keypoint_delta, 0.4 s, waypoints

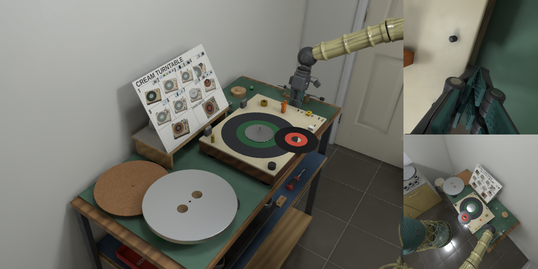R 413 947 1467, -16 97 -19, 60 24 76, 5. Base. Camera 1042, -1 60 80, 100 1 0

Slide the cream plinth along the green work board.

R481506478501499498495498491 B500500501
